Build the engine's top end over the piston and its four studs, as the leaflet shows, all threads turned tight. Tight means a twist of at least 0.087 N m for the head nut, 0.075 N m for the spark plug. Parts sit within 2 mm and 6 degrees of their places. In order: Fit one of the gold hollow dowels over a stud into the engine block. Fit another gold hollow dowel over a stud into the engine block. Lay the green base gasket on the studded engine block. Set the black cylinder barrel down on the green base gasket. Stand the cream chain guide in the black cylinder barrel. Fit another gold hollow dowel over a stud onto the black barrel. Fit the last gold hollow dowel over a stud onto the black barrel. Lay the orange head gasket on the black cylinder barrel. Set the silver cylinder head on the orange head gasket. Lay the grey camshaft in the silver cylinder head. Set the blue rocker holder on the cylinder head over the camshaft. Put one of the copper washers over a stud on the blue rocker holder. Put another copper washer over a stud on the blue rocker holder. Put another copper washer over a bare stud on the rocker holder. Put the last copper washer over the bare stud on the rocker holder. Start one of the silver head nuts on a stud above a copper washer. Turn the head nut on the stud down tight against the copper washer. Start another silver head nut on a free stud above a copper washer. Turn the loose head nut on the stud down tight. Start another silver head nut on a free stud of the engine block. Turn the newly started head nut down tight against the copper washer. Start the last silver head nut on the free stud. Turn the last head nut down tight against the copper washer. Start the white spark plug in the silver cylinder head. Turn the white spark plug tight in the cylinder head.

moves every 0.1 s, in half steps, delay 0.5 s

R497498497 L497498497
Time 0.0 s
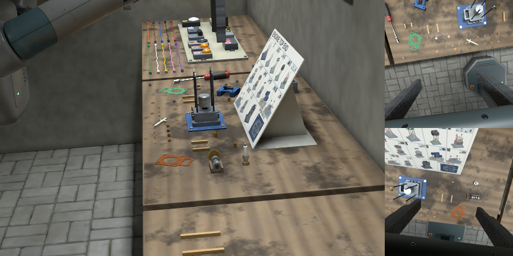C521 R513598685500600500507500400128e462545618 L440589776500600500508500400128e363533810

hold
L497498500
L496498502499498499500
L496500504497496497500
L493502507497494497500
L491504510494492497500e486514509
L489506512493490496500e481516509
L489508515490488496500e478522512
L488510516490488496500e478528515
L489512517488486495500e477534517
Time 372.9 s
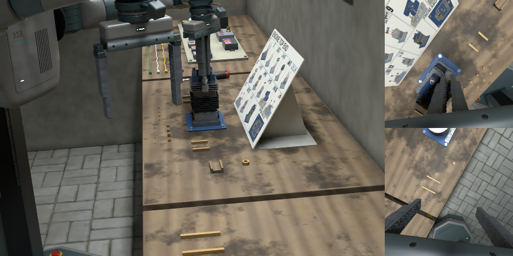C521 R472598535500600501409500458128e392550556 L501636722500600500430500428010e484584804

L497498500500500500510
L497498500500500500508
hold
L499498501
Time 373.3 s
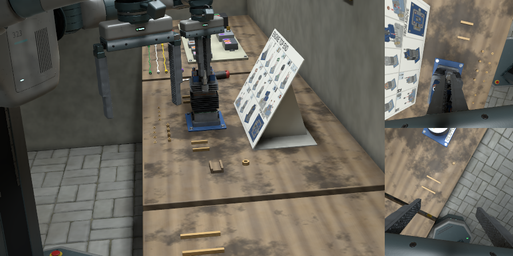C521 R472598535500600501409500458128e392549556 L501636722500600500409500458010e484584804

L499498501500496500500
L499498501500462500500
L497498500500418500500
L497498500500382500500
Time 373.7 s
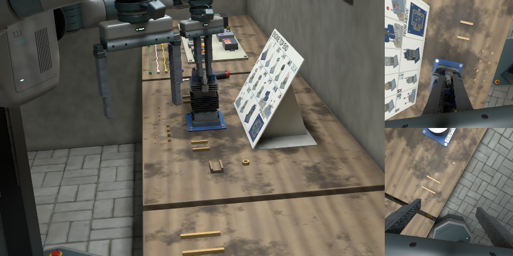C521 R472598535500600501409500458128e392549556 L501636722500600500409500458019e484584804

L497498500500366500500e500492500
L499498501500360500500
L499498501500358500500
L497498500500356500500
L497498500500356500500
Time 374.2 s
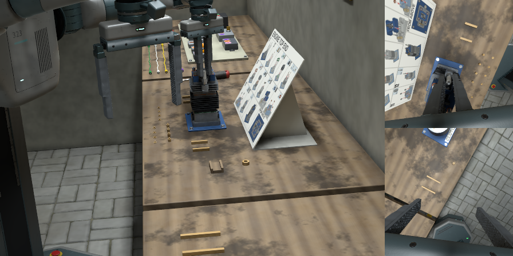C521 R472598535500600501409500458128e392549556 L501636722500600500414500449018e484584804

L497498500500356500500e501494499
L497498500500358500500
L497498500500358500500
L497498500500358500500e500490500
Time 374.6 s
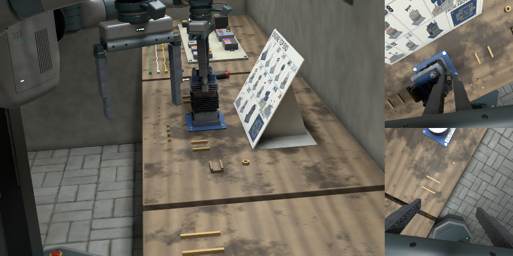C521 R472598535500600501409500458128e392550556 L502636722500600500483500401018e484583804

L499498501500356500500
L499498501500356500500
L497498500499356499500
L497498500499358499500
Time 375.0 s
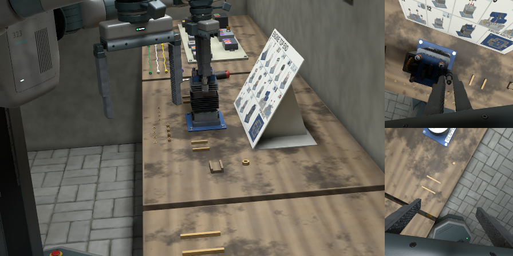C521 R472598535500600501409500458128e392549556 L501636722500600500561500421018e484582804

L497498500500358500500e500494500
L497498500500358500500
L497498500500356500500
L499498499500356500500
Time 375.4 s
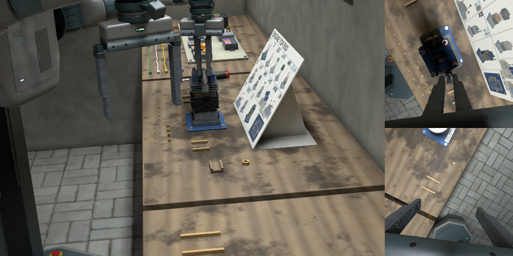C521 R472598535500600501409500458128e392549556 L501636722500600500598500481018e484581804

L499498501500356500500e501490496
L499498501500358500500
L499498501500358500500
L497498500500358500500
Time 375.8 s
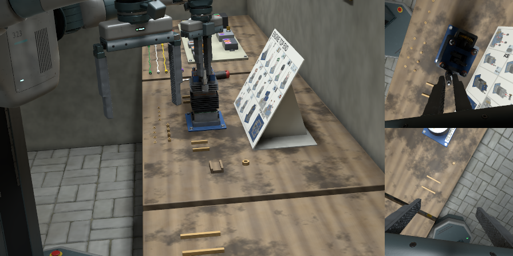C521 R472598535500600501409500458128e392550556 L501636722500600500574500567018e483580805

L497498500500356500500
L497498500500356500500e501488496
L499498499500356500500
L499498501500382500500
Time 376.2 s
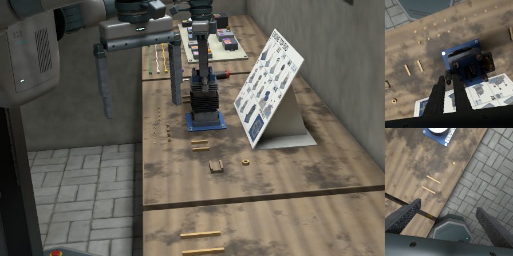C521 R472598535500600501409500458128e392550556 L501636722500600500500500600018e483579805

L499498501500426500500
L499498501500466500483
hold
L497498500
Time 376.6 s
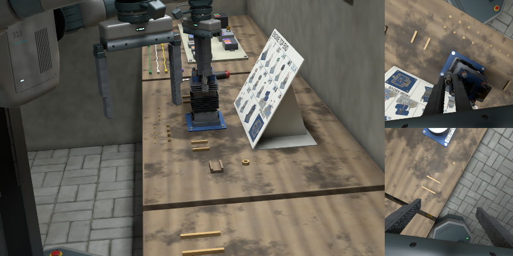C521 R472598535500600501409500458128e392550556 L501636722500600500427500568018e483578805

hold
L497498500500526500500
L497498500500570500500
L497498500500610500500
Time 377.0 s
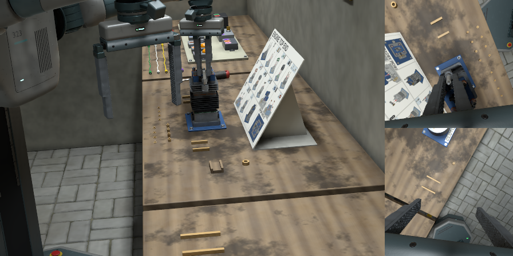C521 R472598535500600501409500458128e392549556 L502636722500600500402500522010e483577805

L497498500500632500500e504504493
L497498500500640500500
L497498500500642500500
L497498500500644500500
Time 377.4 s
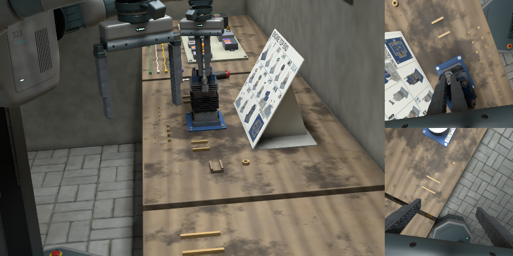C521 R472598535500600501409500458128e392549556 L502636722500600500403500524010e483577805

L496498502500644500500
L496498502500644500500e503504497
L496498502500642500500
L496498502500642500500
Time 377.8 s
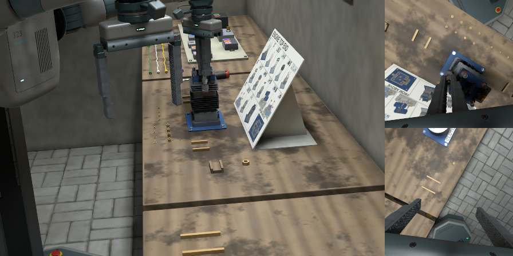C521 R472598535500600501409500458128e392550556 L502636722500600500439500580010e483578805

L496498502500642500500
L496498502500644500500
L496498502500644500500e503506497
L496498502500644500500
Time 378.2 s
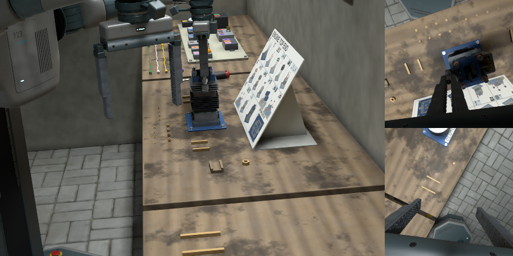C521 R472598535500600501409500458128e392550556 L502636722500600500508500600010e483580804

L497498503500644500500
L497498503500642500500
L497498503500642500500e501502499
L497498503500642500500
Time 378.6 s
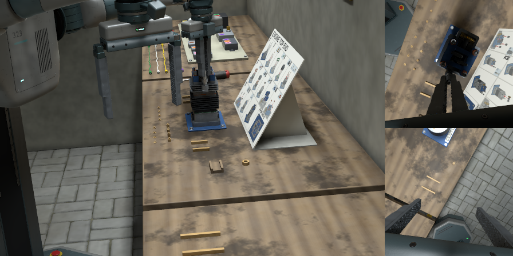C521 R472598535500600501409500458128e391549556 L502637722500600500584500554010e484581804

L497498503500644500500
L499498501500644500500
L499498501500644500500
L499498501500642500500e503508497
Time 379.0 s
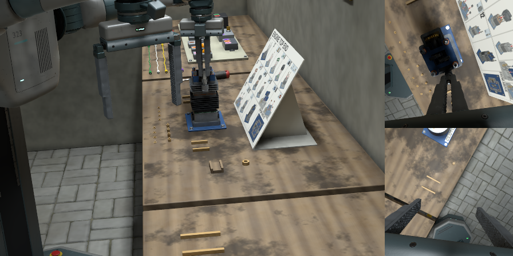C521 R472598535500600501409500458128e391549556 L501637722500600500599500484010e484582804

L499498501500642500500
L499498501500642500500
L499498501500644500500e501502499
L499498501500644500500
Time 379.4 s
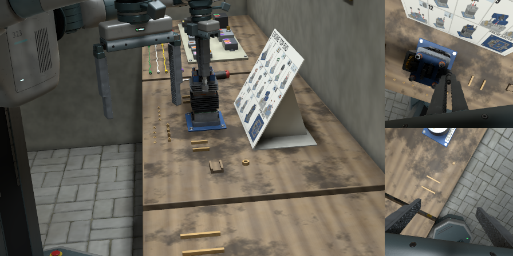C521 R472598535500600501409500458128e392549556 L501637722500600500547500412010e484583804

L499498501500630500500
L497498500500588500500
L497498500500546500500
hold
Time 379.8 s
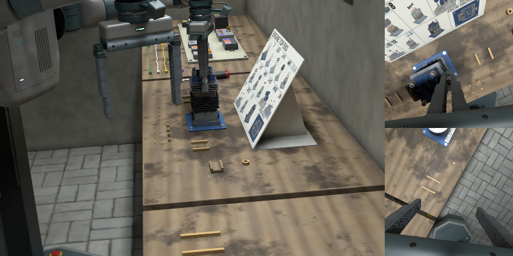C521 R472598535500600501409500458128e392549556 L501637722500600500467500406010e484584804

hold
hold
L497498500500500500510
L497498500500500500508
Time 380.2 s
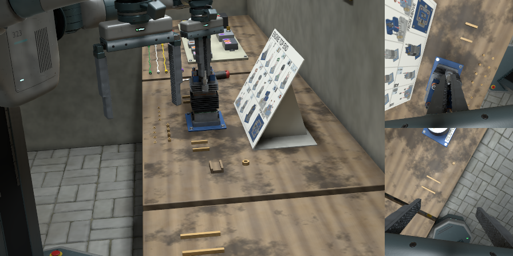C521 R472598535500600501409500458128e392549556 L501637722500600500412500452010e484584804

L497498500500498500500
L499498501500466500500
L499498501500420500500
L499498501500380500500e501492496
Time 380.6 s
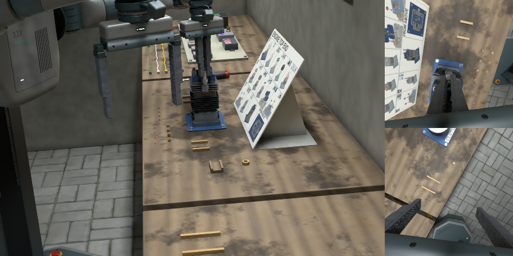C521 R472598535500600501409500458128e392549556 L501637722500600500409500459010e484585804

L497498500500360500500
L497498500500352500500
L497498500500350500500
L497498500500350500500
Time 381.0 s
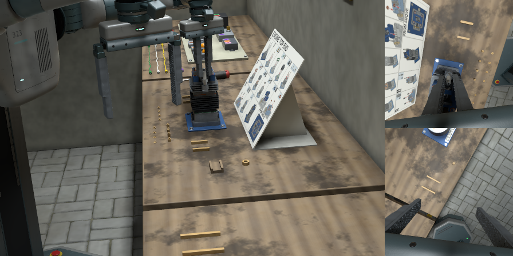C521 R472598535500600501409500458128e392549556 L501637722500600500411500455020e484585804

L497498500500352500500e501494499
L497498500500352500500
L499498501500352500500
L499498501500352500500e500490500
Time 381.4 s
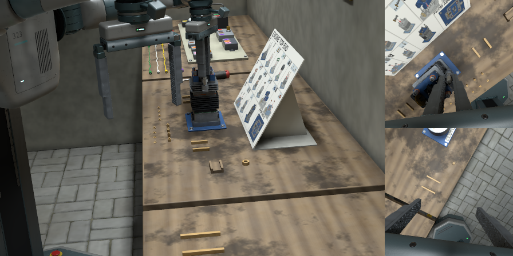C521 R472598535500600501409500458128e392550557 L501637722500600500464500407018e484584804

L499498501499350499500
L497498500499350499500
L497498500499352499500
L499498499500352500500
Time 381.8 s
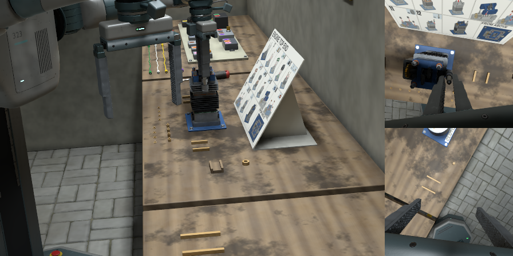C521 R472598535500600501409500458128e392550556 L501637722500600500547500412018e484583804

L499498499500352500500e503492494
L499498499500350500500
L497498500500352500500
L497498500500386500500
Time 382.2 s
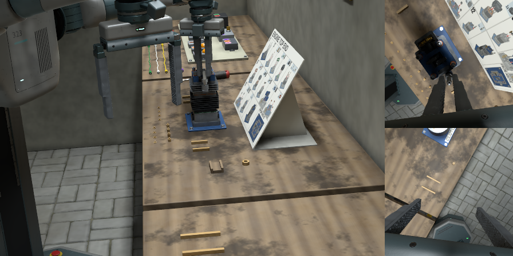C521 R472598535500600501409500458128e392549556 L501637722500600500598500478018e483581805

L499498501500432500483
L499498501
hold
hold
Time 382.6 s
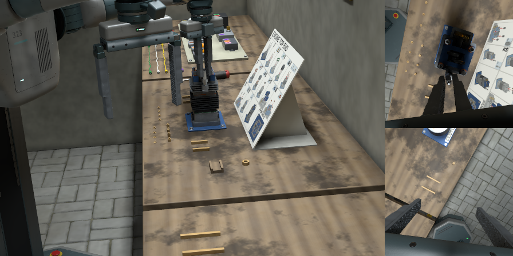C521 R472598535500600501409500458128e392550556 L501637722500600500580500559018e483580804

L497498500500502500500
L497498500500534500500
L497498500500578500500e503502497
L497498500500618500500
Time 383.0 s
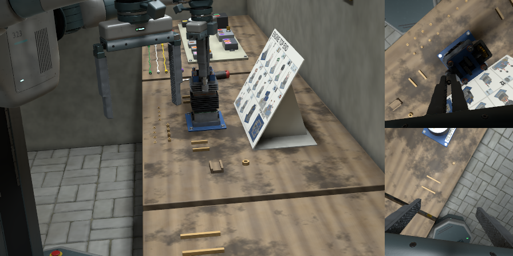C521 R472598535500600501409500458128e392550556 L501637722500600500541500591010e483580804

L497498500500636500500
L497498500500642500500e503506497
L497498500500644500500
L497498500500646500500
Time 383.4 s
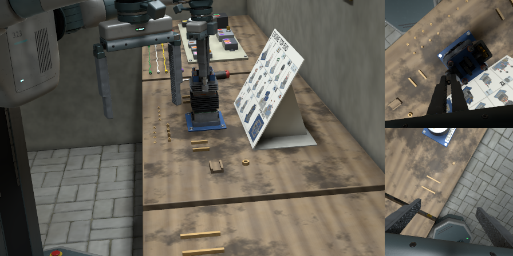C521 R472598535500600501409500458128e392550556 L501637722500600500542500591009e483580804

L497498500500646500500e503506497
L497498500500646500500
L497498500500644500500
L497498500500644500500
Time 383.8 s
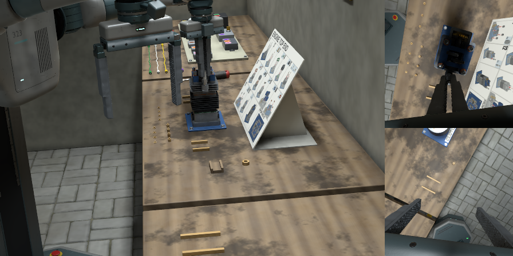C521 R472598535500600501409500458128e392549556 L501637722500600500592500539009e484581804

L497498500500644500500e501502499
L497498500500646500500
L497498500500646500500
L497498500500638500500
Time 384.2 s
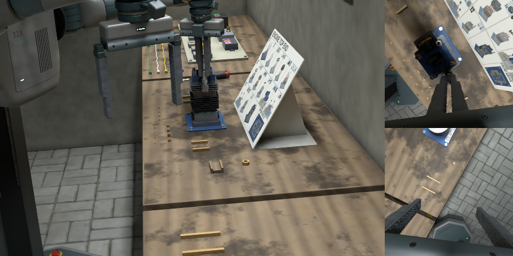C521 R472598535500600501409500458128e392549556 L502637722500600500590500457009e484582804

L497498500500600500500
hold
hold
hold
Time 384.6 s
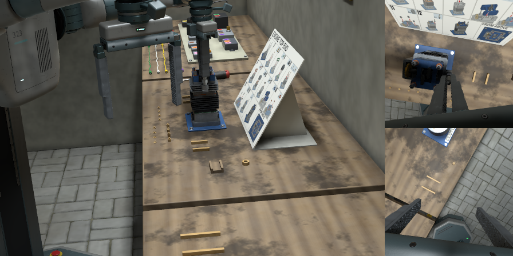C521 R472598535500600501409500458128e392550556 L502637722500600500529500404009e484583804

hold
hold
L499498501500500500510
L499498501500500500507
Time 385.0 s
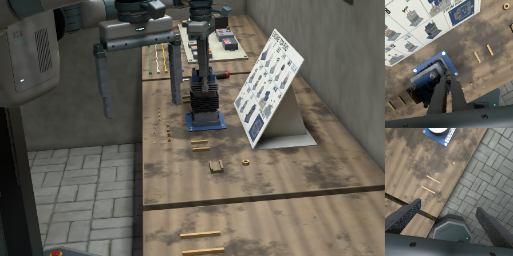C521 R472598535500600501409500458128e392550556 L501637722500600500468500405010e484584804

hold
hold
L496486502
L494464500
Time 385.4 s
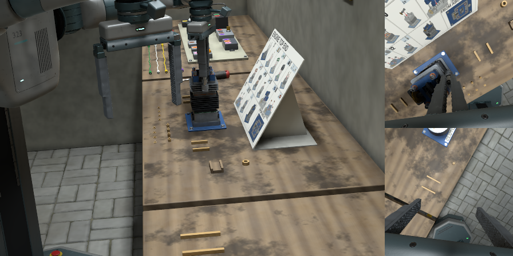C521 R472598535500600501409500458128e392550556 L501637722500600500466500406009e484584804

L487432502
L473404505e500454494
L455388511e494442500
L434384516e485424508
L420394519500500500534e481430512
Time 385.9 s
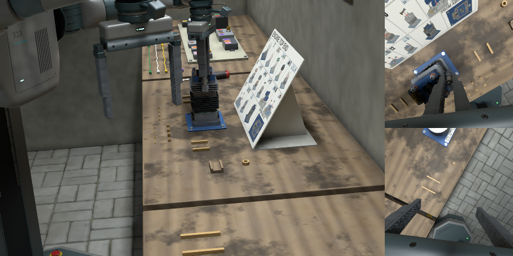C521 R472598535500600501409500458128e392550556 L501637722500600500466500406016e484584804

L413410521e479440514
L417432519
L427452518
L444470514
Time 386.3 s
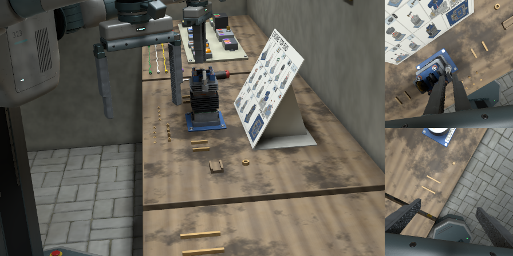C521 R472598535500600501409500458128e392549556 L498623723500600500466500406016e484577804

L461484510
L476494505
L486498503
hold
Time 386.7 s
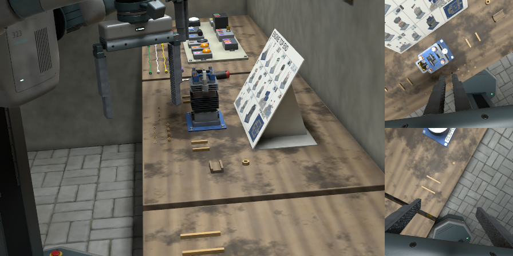C521 R472598535500600501409501458128e392549556 L485607726501600500466500406021e480567807

hold
hold
hold
hold
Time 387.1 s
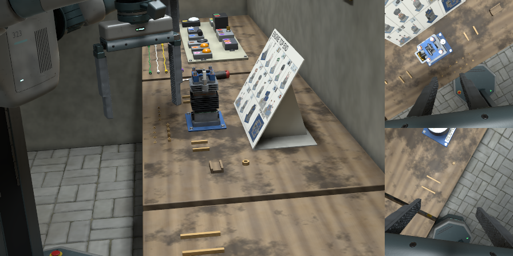C521 R472598535500600501409500458128e392550556 L478604728500600500466500406050e479565808

hold
hold
hold
hold
